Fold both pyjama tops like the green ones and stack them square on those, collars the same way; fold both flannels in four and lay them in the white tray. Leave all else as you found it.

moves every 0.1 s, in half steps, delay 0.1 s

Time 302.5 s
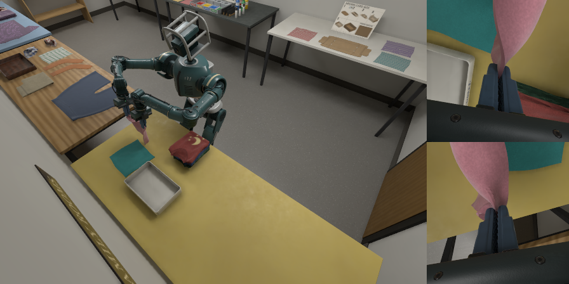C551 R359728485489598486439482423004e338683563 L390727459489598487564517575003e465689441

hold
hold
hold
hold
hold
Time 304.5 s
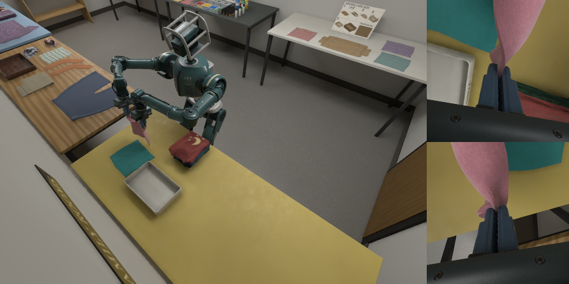C551 R359728485489598486439482423004e338683563 L390727459489598487564517575003e465689441

hold
hold
hold
hold
hold
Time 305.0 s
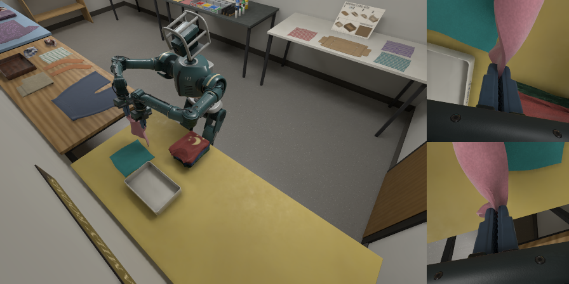C551 R359728485489598486439482423004e338683563 L390727459489598487564517575003e465689441

hold
hold
hold
hold
hold
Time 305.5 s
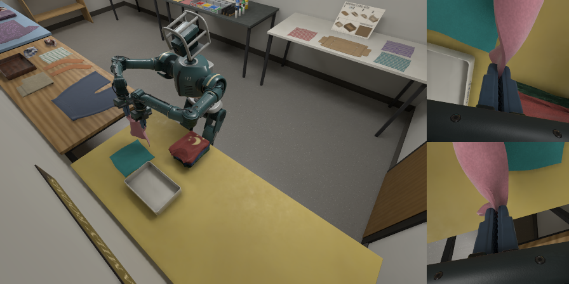C551 R359728485489598486439482423004e338683563 L390727459489598487564517575003e465689441

hold
hold
hold
hold
hold
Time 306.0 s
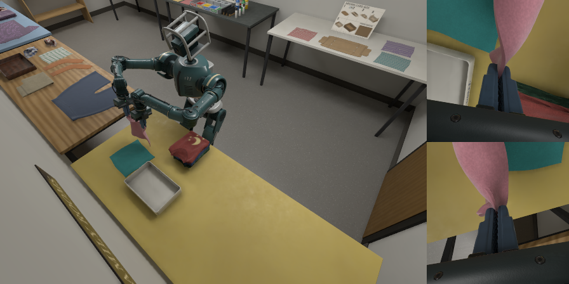C551 R359728485489598486439482423004e338683563 L390727459489598487564517575003e465689441

hold
hold
hold
hold
hold
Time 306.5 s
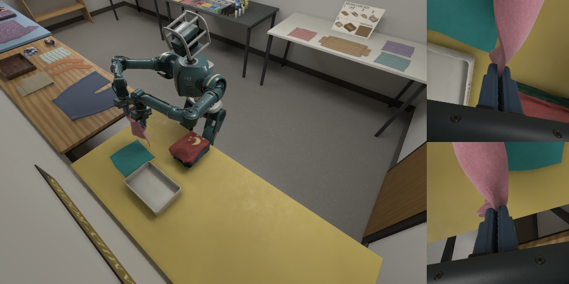C551 R359728485489598486439482423004e338683563 L390727459489598487564517575003e465689441

hold
hold
hold
R500502500 L500502500
R500510502502502500500 L502510502
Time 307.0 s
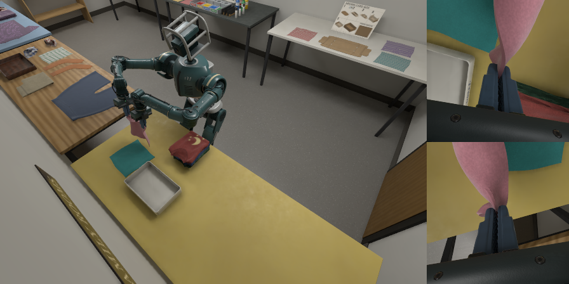C551 R359728485489598486439482423004e338683563 L390727459489598487564517575003e465689441

R503518506 L505520503
R505528509502504498500 L509530507502500498500
R508536513 L511536509
R508538515502504498500e495510511 L514538510502500498500
R510538517502504498500 L516536512
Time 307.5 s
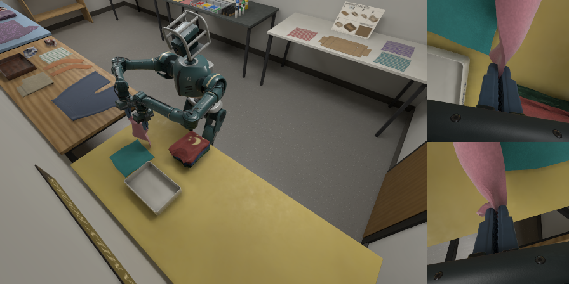C551 R360733487489599488437484424004e338685563 L391734460490599488564516575003e466692440

R513534518502502498500 L516534516502500500500
R515534520 L517534518502500498500
R517532520502500498500 L517532520502500498500
R519532522 L519530524
R519530524 L521530523502500498500
